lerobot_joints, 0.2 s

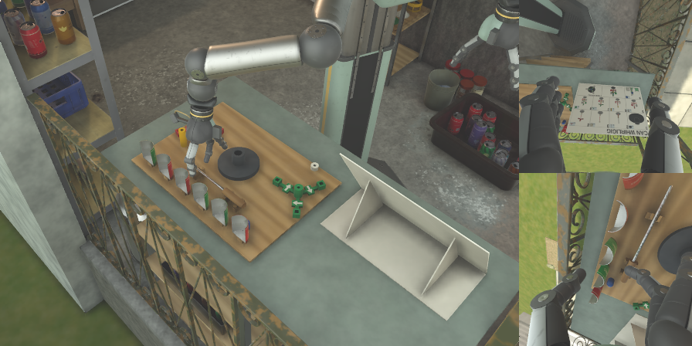R joints 79 31 107 89 75 -25 18, 261 -728 175, 19 -18 -97, -65 71 -26, 58, tips 0 -39 145, 23 103 129, 0 36 146, -23 103 129. L joints 128 2 -110 94 -69 36 23, 482 -48 448, 0 0 -100, 93 37 0, 126, tips 0 76 145, 23 -74 147, 0 -74 147, -23 -74 147. Torso joints 888. Camera 1229 -950 1232, -62 25 -75, 38 92 0
{"right_j1.pos": 78.6, "right_j2.pos": 30.6, "right_j3.pos": 106.8, "right_j4.pos": 89.3, "right_j5.pos": 75.4, "right_j6.pos": -24.6, "right_j7.pos": 17.9, "right_grip.pos": 46, "right_thumb_x.pos": 0.0, "right_thumb_y.pos": -39.0, "right_thumb_z.pos": 144.7, "right_index_x.pos": 23.0, "right_index_y.pos": 102.7, "right_index_z.pos": 129.0, "right_middle_x.pos": 0.0, "right_middle_y.pos": 36.4, "right_middle_z.pos": 146.3, "right_ring_x.pos": -23.0, "right_ring_y.pos": 102.7, "right_ring_z.pos": 129.0, "left_j1.pos": 127.7, "left_j2.pos": 2.3, "left_j3.pos": -110.1, "left_j4.pos": 93.6, "left_j5.pos": -69.0, "left_j6.pos": 36.4, "left_j7.pos": 23.4, "left_grip.pos": 100, "left_thumb_x.pos": 0.0, "left_thumb_y.pos": 75.8, "left_thumb_z.pos": 144.9, "left_index_x.pos": 23.0, "left_index_y.pos": -74.1, "left_index_z.pos": 146.5, "left_middle_x.pos": 0.0, "left_middle_y.pos": -74.1, "left_middle_z.pos": 146.5, "left_ring_x.pos": -23.0, "left_ring_y.pos": -74.1, "left_ring_z.pos": 146.5, "t1.pos": 887.6}

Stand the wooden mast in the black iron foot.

{"right_j1.pos": 84.9, "right_j2.pos": 38.7, "right_j3.pos": 113.9, "right_j4.pos": 88.2, "right_j5.pos": 75.2, "right_j6.pos": -16.8, "right_j7.pos": 17.7, "right_grip.pos": 46, "right_thumb_x.pos": 0.0, "right_thumb_y.pos": -38.9, "right_thumb_z.pos": 144.8, "right_index_x.pos": 23.0, "right_index_y.pos": 103.2, "right_index_z.pos": 128.9, "right_middle_x.pos": 0.0, "right_middle_y.pos": 36.7, "right_middle_z.pos": 146.3, "right_ring_x.pos": -23.0, "right_ring_y.pos": 103.2, "right_ring_z.pos": 128.9, "left_j1.pos": 127.7, "left_j2.pos": 2.3, "left_j3.pos": -110.2, "left_j4.pos": 93.6, "left_j5.pos": -69.0, "left_j6.pos": 36.3, "left_j7.pos": 23.4, "left_grip.pos": 100, "left_thumb_x.pos": 0.0, "left_thumb_y.pos": 75.8, "left_thumb_z.pos": 144.9, "left_index_x.pos": 23.0, "left_index_y.pos": -74.1, "left_index_z.pos": 146.5, "left_middle_x.pos": 0.0, "left_middle_y.pos": -74.1, "left_middle_z.pos": 146.5, "left_ring_x.pos": -23.0, "left_ring_y.pos": -74.1, "left_ring_z.pos": 146.5, "t1.pos": 888.2}
